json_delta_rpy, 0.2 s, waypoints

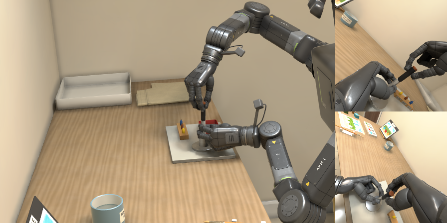R 468 -121 156, 0 1 -100, 73 68 0, 9, tips 14 33 125, 25 58 126, 6 56 125, -10 42 56, -22 41 51. L 466 -115 83, 55 -83 -9, -83 -55 0, 6, tips 15 -35 124, 23 -56 126, 5 -57 125, -10 -43 56, -22 -42 51. Base. Camera 558 1551 741, 1 -94 -34, -100 1 -6

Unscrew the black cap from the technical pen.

{"right": {"position": {"x": 0.2, "y": -0.5, "z": -0.2}, "rotation": {"roll": -0.3, "pitch": 0.1, "yaw": -12.0}, "grip": 0.14, "thumb": {"thumb_x": 0.0, "thumb_y": -3.0, "thumb_z": 0.0}, "index": {"index_x": 0.0, "index_y": 3.5, "index_z": 0.0}, "middle": {"middle_x": 0.0, "middle_y": 3.5, "middle_z": 0.0}, "ring": {"ring_x": -0.2, "ring_y": 0.5, "ring_z": -0.2}, "little": {"little_x": 0.4, "little_y": 0.0, "little_z": 0.0}}, "left": {"position": {"x": 0.4, "y": -0.4, "z": -0.5}, "rotation": {"roll": 0.0, "pitch": 0.1, "yaw": 0.0}, "grip": 0.00, "thumb": {"thumb_x": 2.8, "thumb_y": -20.4, "thumb_z": -8.0}, "index": {"index_x": -1.7, "index_y": 13.4, "index_z": -4.8}, "middle": {"middle_x": 0.2, "middle_y": 8.7, "middle_z": -4.5}, "ring": {"ring_x": -0.4, "ring_y": 0.5, "ring_z": -0.2}, "little": {"little_x": 0.7, "little_y": 0.8, "little_z": 0.7}}}
